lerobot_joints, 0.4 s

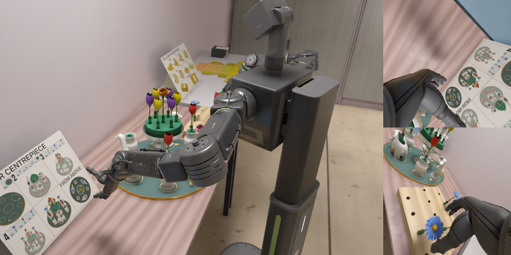R joints 80 83 -93 90 120 -53 -59, 472 -419 155, 0 -1 -100, 61 79 0, 70, tips 12 -2 105, 20 80 105, 5 81 105, -8 34 55, -18 33 50. L joints 83 119 -109 121 60 -29 -152, 359 542 166, 96 17 -22, 21 3 98, 81, tips 13 12 103, 17 -91 104, 4 -92 105, -11 -92 102, -23 -90 84. Torso joints 755. Base. Camera -456 1015 864, 57 -67 -48, -75 -66 3
{"right_j1.pos": 79.9, "right_j2.pos": 82.8, "right_j3.pos": -93.0, "right_j4.pos": 90.2, "right_j5.pos": 120.0, "right_j6.pos": -53.1, "right_j7.pos": -58.7, "right_grip.pos": 87, "right_thumb_x.pos": 12.4, "right_thumb_y.pos": -2.1, "right_thumb_z.pos": 104.7, "right_index_x.pos": 20.3, "right_index_y.pos": 80.2, "right_index_z.pos": 104.9, "right_middle_x.pos": 5.2, "right_middle_y.pos": 80.7, "right_middle_z.pos": 105.5, "right_ring_x.pos": -7.9, "right_ring_y.pos": 34.0, "right_ring_z.pos": 55.5, "right_little_x.pos": -18.0, "right_little_y.pos": 32.8, "right_little_z.pos": 49.8, "left_j1.pos": 82.8, "left_j2.pos": 119.1, "left_j3.pos": -108.8, "left_j4.pos": 121.4, "left_j5.pos": 60.0, "left_j6.pos": -28.5, "left_j7.pos": -152.4, "left_grip.pos": 100, "left_thumb_x.pos": 12.7, "left_thumb_y.pos": 12.1, "left_thumb_z.pos": 102.7, "left_index_x.pos": 17.4, "left_index_y.pos": -90.8, "left_index_z.pos": 103.6, "left_middle_x.pos": 3.5, "left_middle_y.pos": -91.7, "left_middle_z.pos": 104.6, "left_ring_x.pos": -10.5, "left_ring_y.pos": -92.1, "left_ring_z.pos": 101.5, "left_little_x.pos": -23.3, "left_little_y.pos": -89.8, "left_little_z.pos": 84.5, "t1.pos": 754.5, "forward.pos": 0.0, "left.pos": 0.0, "turn_left.pos": 0.0}

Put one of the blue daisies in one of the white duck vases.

{"right_j1.pos": 75.5, "right_j2.pos": 81.0, "right_j3.pos": -94.9, "right_j4.pos": 88.6, "right_j5.pos": 122.1, "right_j6.pos": -47.6, "right_j7.pos": -62.7, "right_grip.pos": 71, "right_thumb_x.pos": 12.6, "right_thumb_y.pos": 3.9, "right_thumb_z.pos": 104.7, "right_index_x.pos": 20.3, "right_index_y.pos": 73.2, "right_index_z.pos": 105.9, "right_middle_x.pos": 5.2, "right_middle_y.pos": 73.4, "right_middle_z.pos": 105.5, "right_ring_x.pos": -8.0, "right_ring_y.pos": 33.8, "right_ring_z.pos": 55.2, "right_little_x.pos": -17.6, "right_little_y.pos": 32.7, "right_little_z.pos": 49.4, "left_j1.pos": 82.8, "left_j2.pos": 119.1, "left_j3.pos": -108.8, "left_j4.pos": 121.4, "left_j5.pos": 60.0, "left_j6.pos": -28.5, "left_j7.pos": -152.4, "left_grip.pos": 100, "left_thumb_x.pos": 12.8, "left_thumb_y.pos": 12.2, "left_thumb_z.pos": 102.8, "left_index_x.pos": 17.4, "left_index_y.pos": -90.8, "left_index_z.pos": 103.7, "left_middle_x.pos": 3.6, "left_middle_y.pos": -91.0, "left_middle_z.pos": 104.5, "left_ring_x.pos": -10.5, "left_ring_y.pos": -92.2, "left_ring_z.pos": 101.5, "left_little_x.pos": -23.4, "left_little_y.pos": -89.7, "left_little_z.pos": 84.6, "t1.pos": 754.6, "forward.pos": 0.1, "left.pos": 0.0, "turn_left.pos": 0.0}
